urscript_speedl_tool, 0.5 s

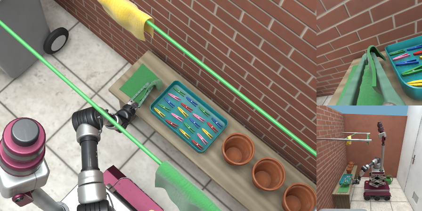R -5 2063 896, 58 12 81, 80 15 -59, 2. Camera 2602, 2 93 36, 100 -2 0

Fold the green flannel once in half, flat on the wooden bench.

speedl(in_tool([-0.007, -0.035, 0.074, 0.14, -0.29, -0.30]), a=5)
rq_move(254)
